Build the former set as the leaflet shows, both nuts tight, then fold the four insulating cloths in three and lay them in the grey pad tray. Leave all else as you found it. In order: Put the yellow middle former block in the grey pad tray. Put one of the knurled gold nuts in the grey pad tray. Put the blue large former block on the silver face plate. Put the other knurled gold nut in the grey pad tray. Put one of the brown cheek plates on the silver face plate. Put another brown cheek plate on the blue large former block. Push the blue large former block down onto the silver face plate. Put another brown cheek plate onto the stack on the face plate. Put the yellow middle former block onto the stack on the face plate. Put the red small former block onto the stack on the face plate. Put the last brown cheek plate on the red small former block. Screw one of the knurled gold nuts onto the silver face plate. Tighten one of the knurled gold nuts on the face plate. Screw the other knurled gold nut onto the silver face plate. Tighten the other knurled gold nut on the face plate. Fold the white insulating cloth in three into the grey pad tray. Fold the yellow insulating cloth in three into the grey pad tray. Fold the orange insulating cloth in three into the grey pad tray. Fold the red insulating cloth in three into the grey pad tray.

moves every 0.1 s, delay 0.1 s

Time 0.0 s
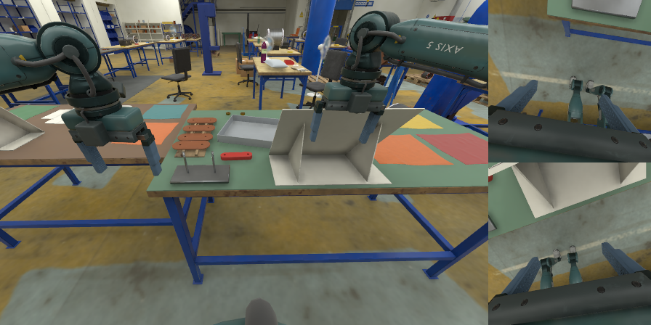C536 R557558350499600500600500492110e599514287 L440563325500600500600500493110e382519279 E504536

hold
E510498
E534494
E568488
E600482
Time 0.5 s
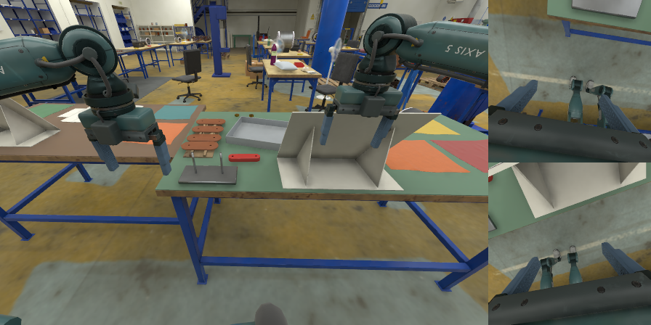C536 R567558345499600500599500485110e603515279 L448563329500600500599500485110e386520288 E509536

E619478
E623477
E610480
E582485
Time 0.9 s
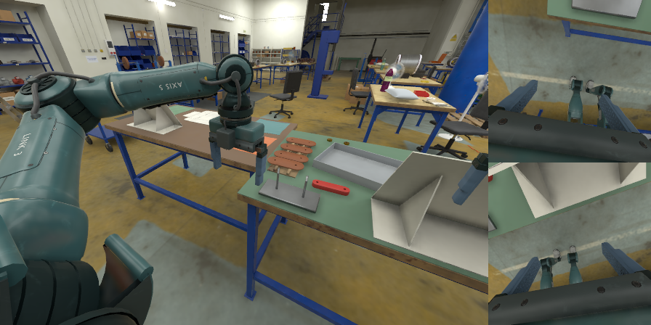C530 R615560298500600500579500439110e615517223 L503565341500600500579500439110e429522334 E537530

hold
hold
hold
hold
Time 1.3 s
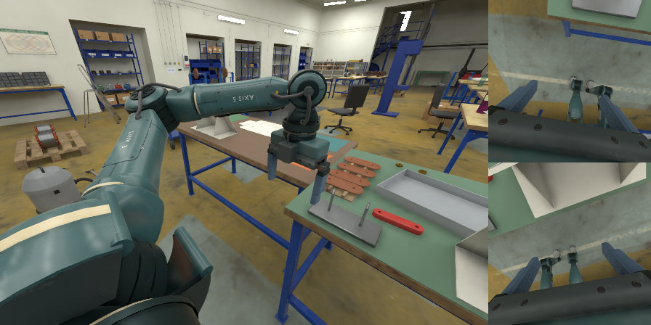C528 R627561271500600500564500423110e612518198 L527566337500600500564500424110e454523346 E550528

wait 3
E496500
E481500
E456500
E427500
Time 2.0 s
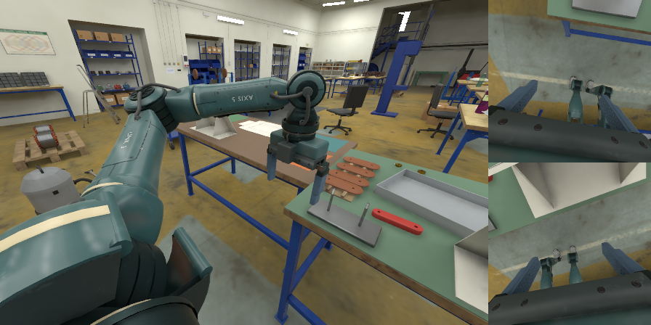C528 R627561272500600500565500424110e612518199 L527566337500600500565500424110e453523346 E549528

E397500
E373500
E354500
E342500
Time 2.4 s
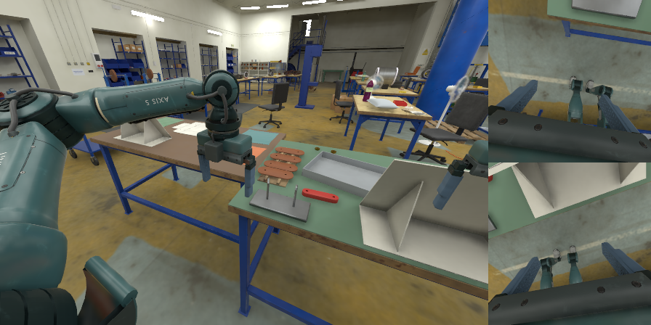C528 R599561318499600500590500456110e614518245 L481566339500600500590500456110e410523318 E526528

E339500
E343500
E354500
E373500
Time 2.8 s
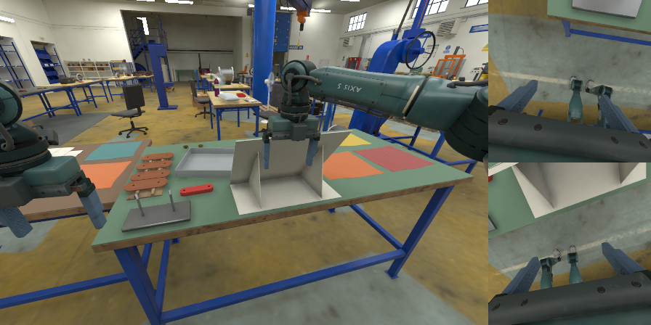C528 R517561360500600500597500523110e576518314 L413566301500600500597500523110e372523239 E486528

E400500
E431500
E461500
hold
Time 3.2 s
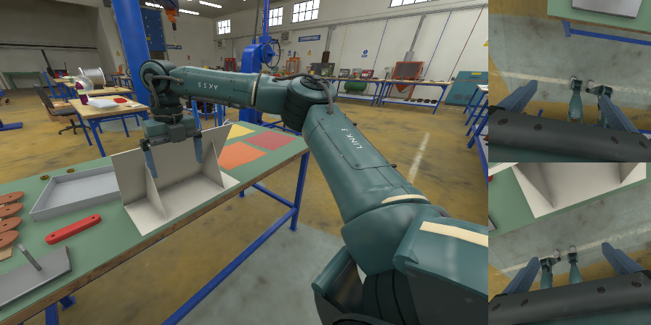C528 R456561354500600500577500564110e529518338 L389566255500600500577500564110e379523182 E460528

hold
hold
hold
hold
hold
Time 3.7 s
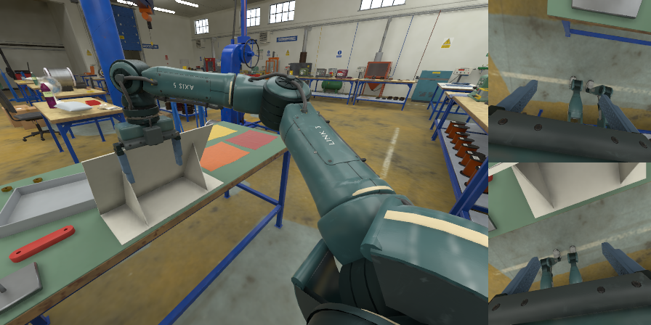C528 R444561350500600500571500571110e519518340 L387566245500600500571500571110e384523171 E455528

E498504
E487524
E470554
E455582
E449593
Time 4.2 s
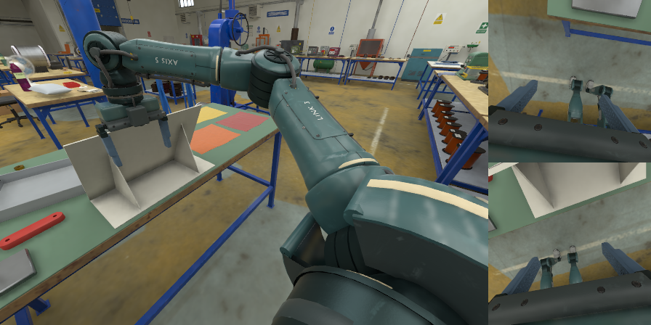C533 R438559347500600500567500574110e513516342 L386564240500600500567500574110e387521166 E452533

E455581
E471551
hold
hold
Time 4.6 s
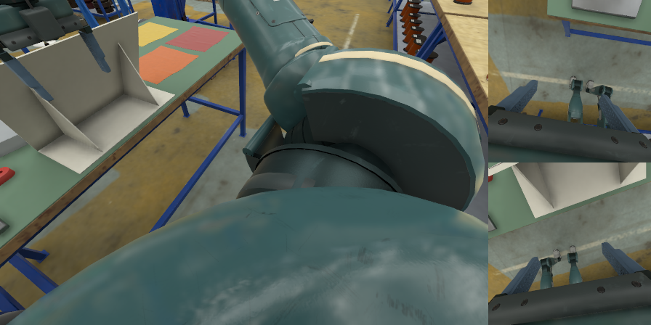C553 R416552337500600499552500585110e491508346 L386556221500600500552500585110e400513149 E441553

hold
hold
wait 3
R500496500e500496500 L500496500e500496500
R500489500e500489500 L500489500e500489500
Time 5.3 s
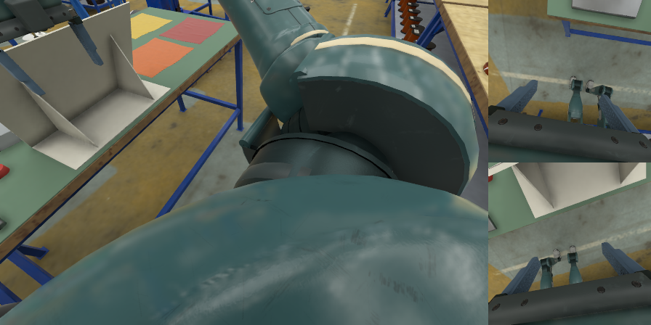C555 R415551336500600499550500586110e489507346 L386556220500600500550500586110e402513147 E440555

R500483500e500483500 L500483500e500483500
R500478500e500480500 L500478500e500480500
R500474500e500477499 L500474500e500478501
R500476500e500478499 L500476500e500478500
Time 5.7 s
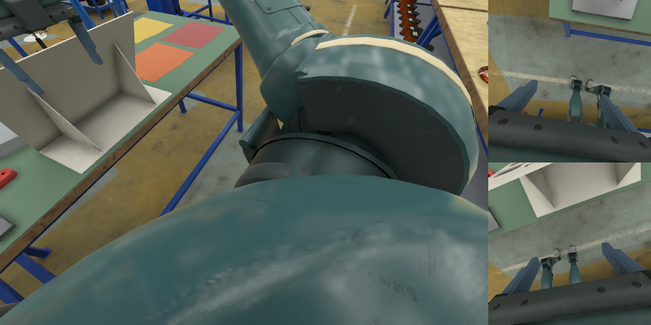C555 R415551336500600499550500586110e489506346 L386555220500600500550500586110e402511148 E440555

R500478500e500479500 L500478500e500479500
R500480500e500479500 L500480500e500479500
R500480500e500479500 L500480500e500479500
R500480500e500480500 L501481500e500480500
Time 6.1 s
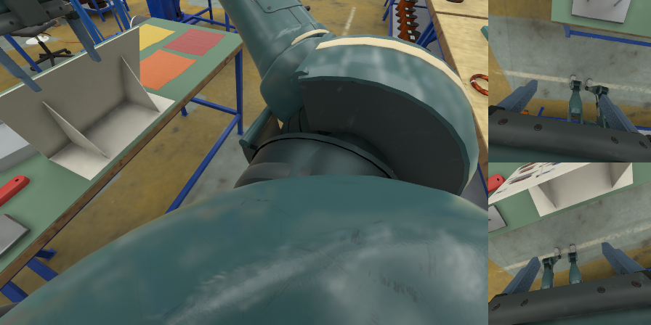C555 R415549336500600499550500586110e489507346 L386554220500600500550500586110e402512148 E440555

R500480500e500480500 L500480500e500480500
R500480500e500480500 L500480500e500480500
R500480500e500480500 L500480500e500480500
R500481500e500481500 L500481500e500481500
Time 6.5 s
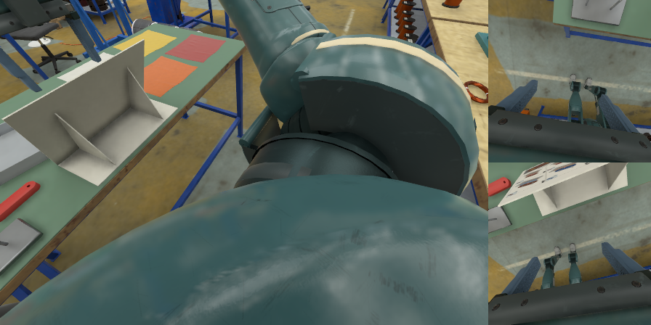C555 R415549336500600499550500586110e489507346 L386554220500600500550500586110e402512148 E440555

R500482500e500482500 L500482500e500481500
R500486500e500483501 L500486500e500483499
R500492500e500487502 L500492500e500487499
hold
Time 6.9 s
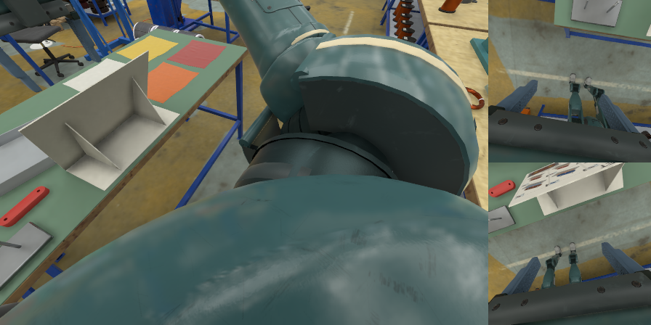C555 R415549336500600500550500586110e489506346 L386554220500600500550500586110e402511148 E440555

hold
hold
hold
R500499500
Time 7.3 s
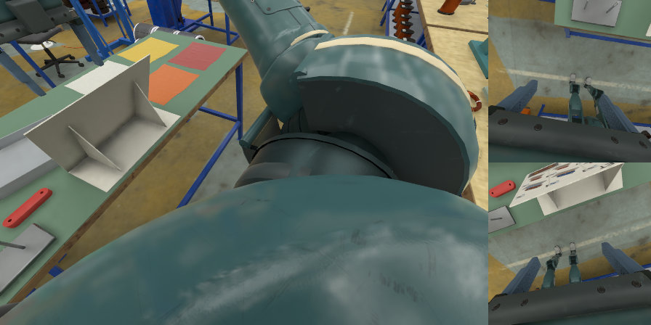C555 R415551336500600499550500586110e489507346 L386556220500600500550500586110e402513147 E440555

E507498
E528489
E560476
E593463
E617453
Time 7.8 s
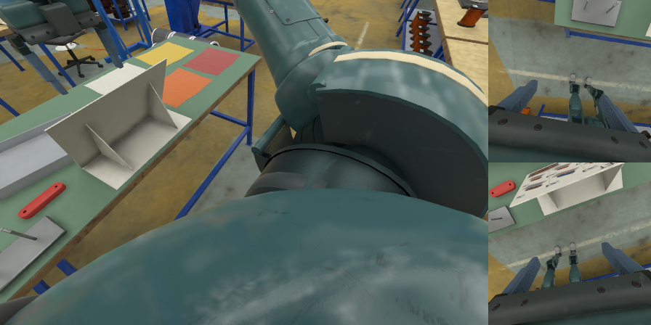C553 R426552344500600500559500581110e501508346 L385557231500600500559500581110e394513158 E446553

E628449
E623451
E603459
E569472
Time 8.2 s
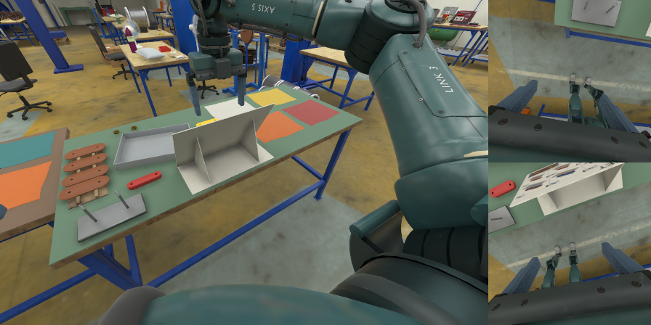C541 R493556363500600500592500540110e559513327 L401561286500600500592500540110e372518218 E476541

hold
hold
hold
hold
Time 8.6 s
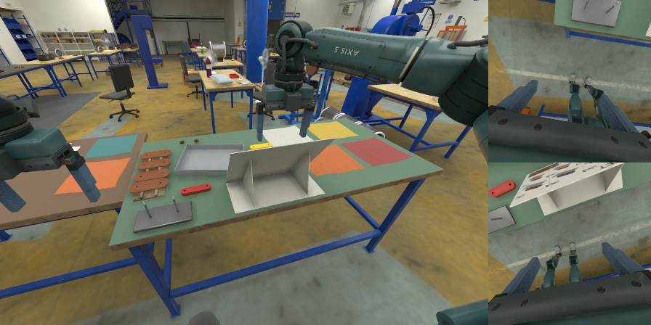C535 R525559360500600500598500517110e580515310 L418563307500600500598500518110e373520248 E490535

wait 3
B500499500
B501497499
B502495498
B503492496
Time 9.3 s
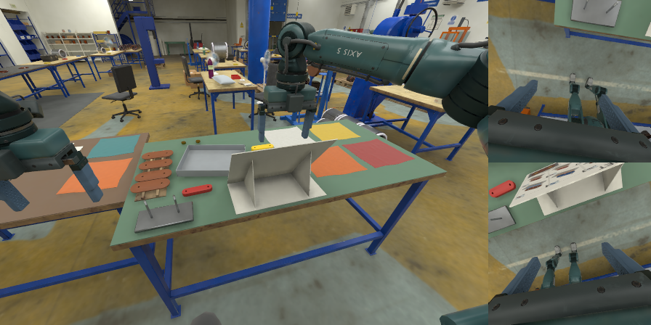C535 R525559360500600500599500517110e581515310 L418563307500600500599500517110e373520248 E490535

B504489495
B505486494
B505483494
B506481493
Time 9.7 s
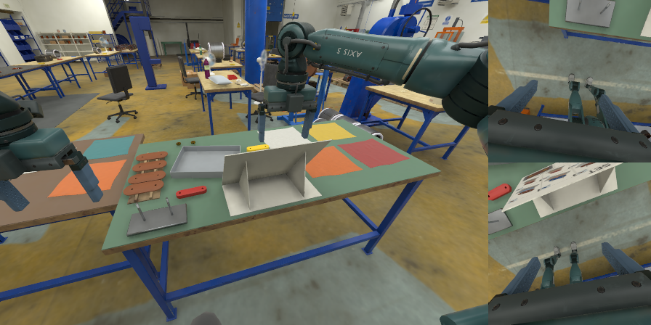C535 R525559360500600500599500517110e582515310 L418563307500600500599500517110e374520249 E490535

B507479492
B508476490
B509474489
B509472489
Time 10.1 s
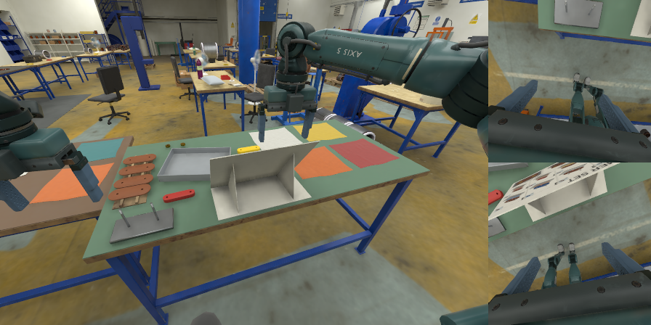C535 R525559360500600500599500517110e581515310 L418563307500600500599500517110e373520248 E490535

B510470488
B510469488
B511467487
B511466486
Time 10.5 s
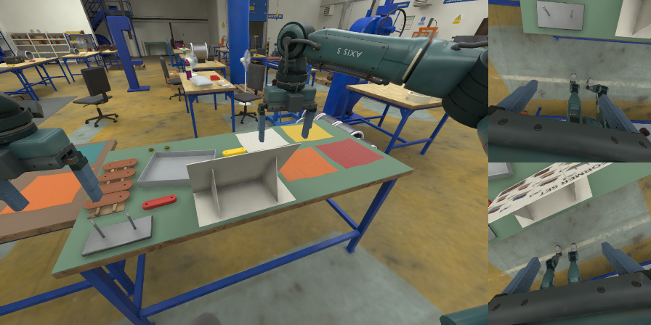C535 R525559360500600500599500517110e581515310 L418563307500600500599500517110e373520248 E490535

B511464485
B512463485
B513462485
B513462485
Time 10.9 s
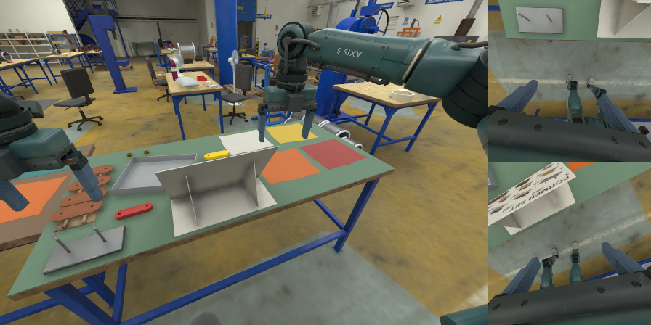C535 R525559360500600500599500517110e581515310 L418563307500600500599500517110e373520248 E490535

B512461485
B512460484
B512461484
B513462484
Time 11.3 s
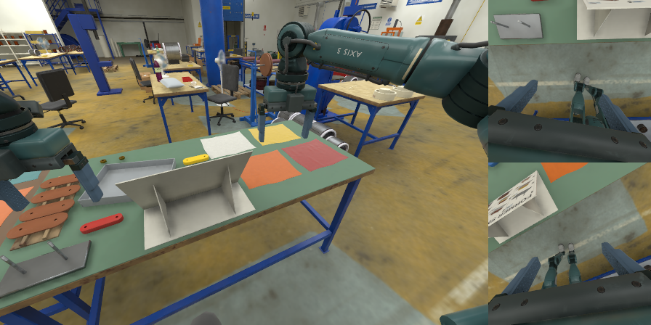C535 R525559360500600500599500517110e584515310 L418563307500600500599500517110e375520250 E490535

B513462485
B513462485
B512462485
B511464485
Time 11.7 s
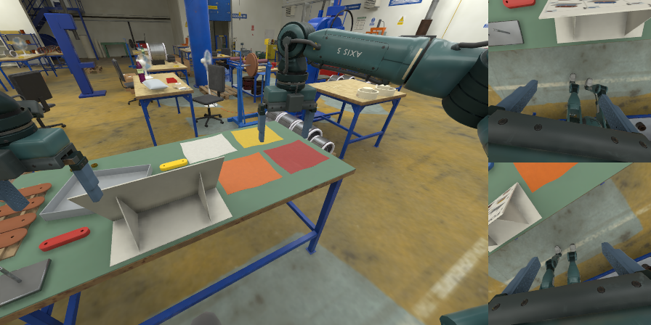C535 R525559360500600500599500517110e581515309 L418563307500600500599500517110e373520248 E490535

B511465486
B511466487
B511467487
B510469487
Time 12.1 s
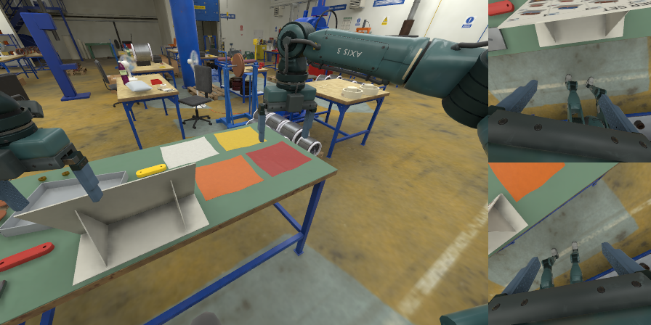C535 R525559360499600500599501517110e583515310 L418563307500600500599500517110e375520250 E490535

B510471488
B509473489
B508475490
B508477491
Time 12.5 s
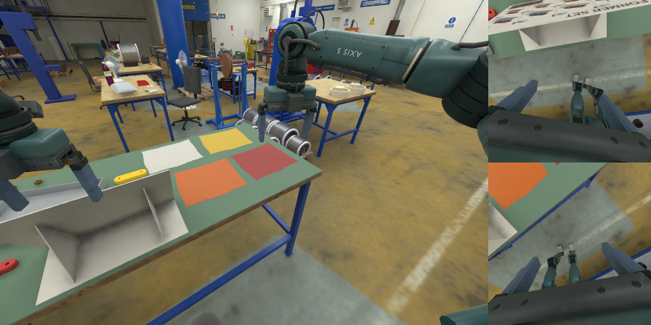C535 R525559360499600500599501517110e581515310 L418563307500600500599500517110e373520248 E490535

B507479492
B506481492
B505484493
B505487495
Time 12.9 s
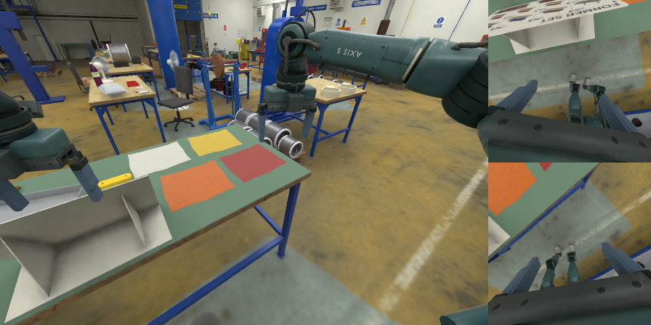C535 R525559360499600500599501517110e581515309 L418563307500600500599500517110e373520248 E490535

B504490496
B502493497
B501495498
hold
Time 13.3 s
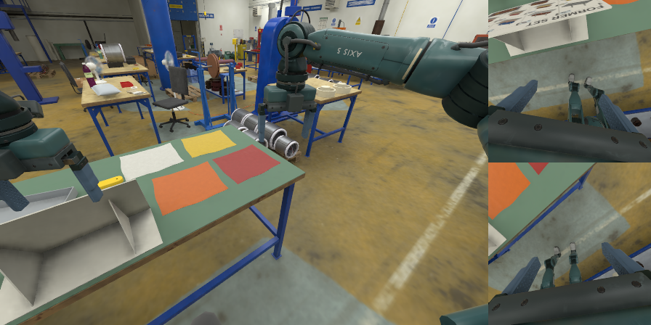C535 R525559360499600500599501517110e581515309 L418563307500600500599500517110e373520248 E490535

B501499500
B503497499
B505494497
B507492496
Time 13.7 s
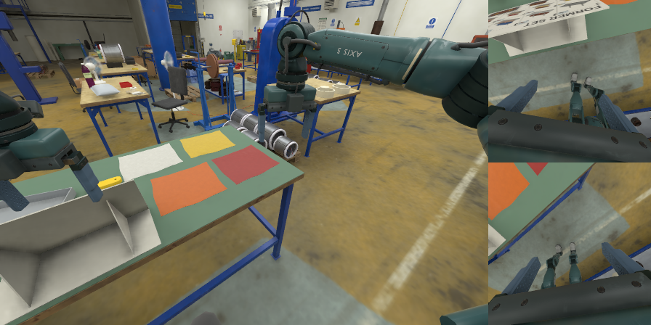C535 R525558360500600500599500517110e581515310 L418563307500600500599500517110e373520248 E490535

B509489495
B511486494
B513484493
B515482492
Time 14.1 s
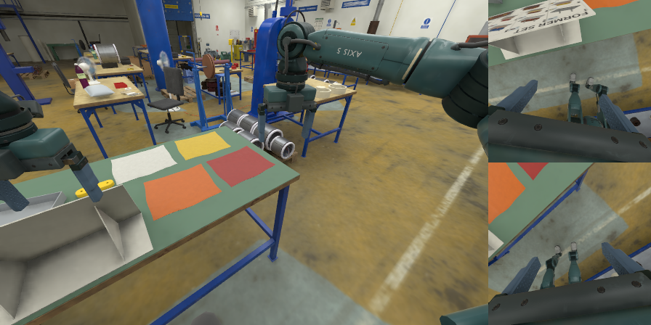C535 R525559360500600500599500517110e582515310 L418563307500600500599500517110e374520249 E490535

B516480491
B518478489
B520476488
B522474488
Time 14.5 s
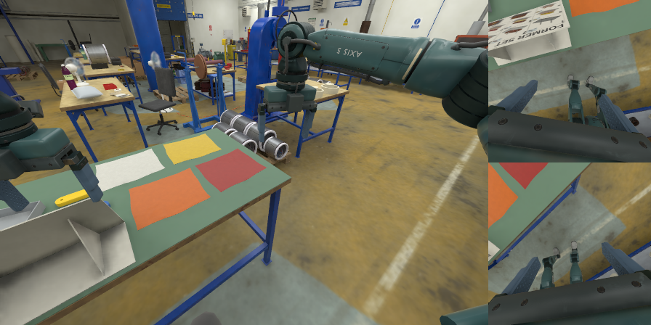C535 R525559360500600500599500517110e581515310 L418563307500600500599500517110e373520248 E490535

B523472488
B525470486
B526468485
B527467485
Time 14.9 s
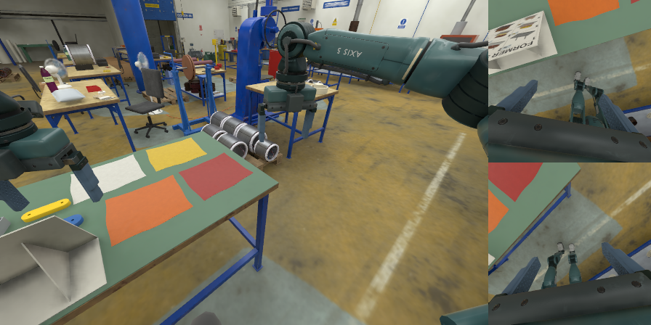C535 R525559360500600500599500517110e581515310 L418563307500600500599500517110e373520248 E490535

B528466484
B529464484
B530463483
B531462483
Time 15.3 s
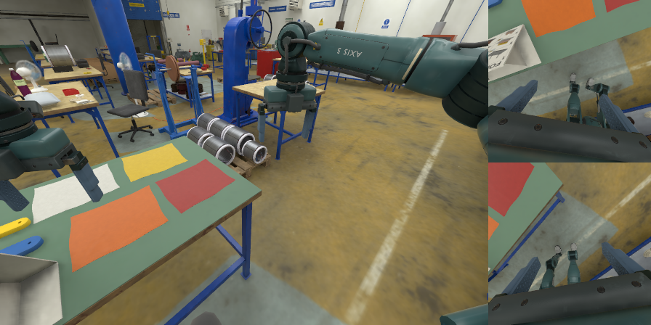C535 R525559360500600500599500517110e581515310 L418563307500600500599500517110e373520248 E490535

B531462482
B531461482
B532461482
B532460482
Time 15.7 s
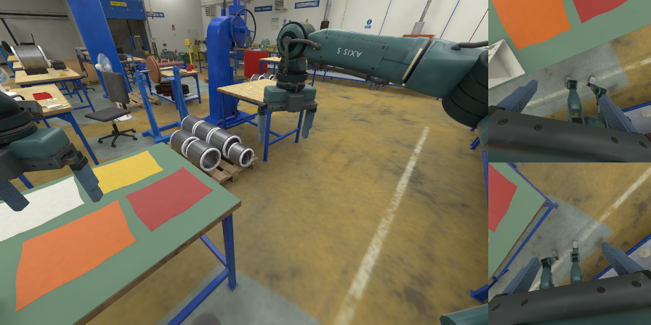C535 R525559360500600500599500517110e581515309 L418563307500600500599500517110e373520248 E490535

B532460482
B533460481
B533460482
B531461482
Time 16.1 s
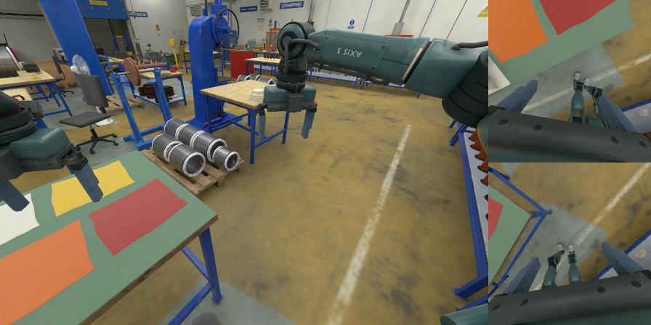C535 R525559360500600500599500517110e584515311 L418563307500600500599500517110e375520252 E490535

B531462482
B531462483
B530463483
B529464483
